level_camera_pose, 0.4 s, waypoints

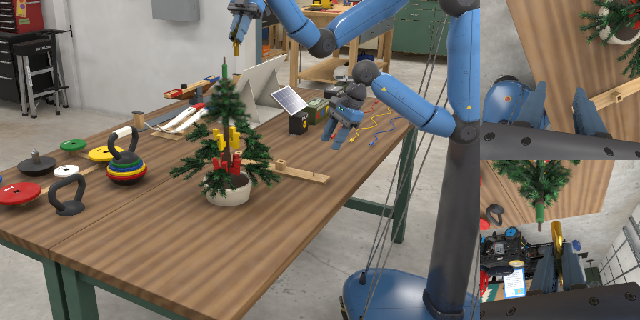R -14 242 1495, -32 80 -51, 86 2 -51, 13. L 264 540 1417, -37 93 6, -50 -25 83, 40. Base. Camera 763, 0 39 92, 100 1 0
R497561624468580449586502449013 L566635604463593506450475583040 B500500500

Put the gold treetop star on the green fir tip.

R487559623470581449587500450000 L566635604464593506449475583040
